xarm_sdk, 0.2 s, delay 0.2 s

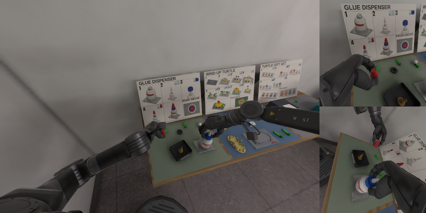R 453 -153 99, 0 1 -100, 8 100 1, 33, tips 9 22 124, 25 68 125, 8 71 126, -10 43 56, -22 42 51. L 424 81 91, 30 -51 -81, -86 -51 0, 20, tips 15 -29 124, 23 -64 124, 7 -66 126, -10 -43 56, -22 -42 51. Base. Camera 107 18 580, 72 17 -67, 22 -98 -1
right.set_servo_cartesian([453.2, -152.8, 98.5, 179.5, -0.1, 175.6])
right.set_gripper_position(292)
right.move_thumb(8.6, 21.6, 124.1)
right.move_index(25.2, 68.3, 125.1)
right.move_middle(7.7, 70.9, 125.7)
right.move_ring(-10.3, 43.1, 55.9)
right.move_little(-22.1, 42.0, 50.7)
left.set_servo_cartesian([424.1, 81.1, 91.3, 180.0, -35.9, -59.6])
left.set_gripper_position(181)
left.move_thumb(15.4, -29.3, 124.2)
left.move_index(23.0, -63.9, 124.5)
left.move_middle(6.9, -65.6, 125.9)
left.move_ring(-10.1, -42.7, 55.8)
left.move_little(-22.1, -42.0, 51.0)
base.move(0.0, 0.0, 0.0)

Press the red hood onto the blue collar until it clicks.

right.set_servo_cartesian([454.5, -153.2, 98.1, 179.7, 0.1, 175.5])
right.set_gripper_position(361)
right.move_thumb(8.4, 18.2, 124.1)
right.move_index(24.8, 73.3, 125.1)
right.move_middle(7.6, 74.8, 125.7)
right.move_ring(-10.6, 42.5, 55.8)
right.move_little(-21.4, 41.2, 51.3)
left.set_servo_cartesian([424.3, 81.2, 91.0, 180.0, -35.9, -59.6])
left.set_gripper_position(47)
left.move_thumb(15.6, -46.1, 119.1)
left.move_index(22.1, -57.5, 122.6)
left.move_middle(5.8, -53.8, 121.5)
left.move_ring(-10.6, -42.1, 56.3)
left.move_little(-21.7, -42.0, 51.2)
base.move(0.0, 0.1, 0.0)
